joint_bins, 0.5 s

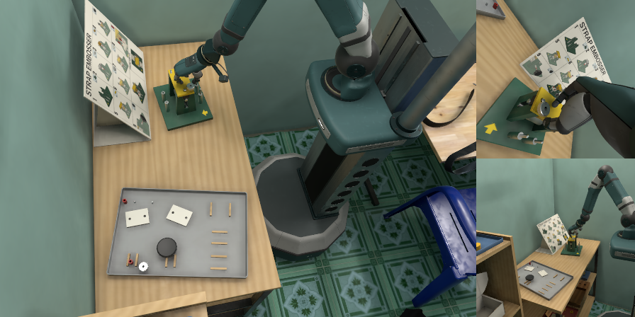R joints 25 30 129 -20 -24, 498 -201 151, -2 -26 -97, 100 -9 0, 15, tips 15 26 124, 15 69 125, 7 43 74. Torso joints 719. Base. Camera 580 617 1083, -17 -46 -87, -97 21 8

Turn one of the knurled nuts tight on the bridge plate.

125 119 149 117 127 38 129 128 128 128 129 128 128 128 128 128 128 128 128
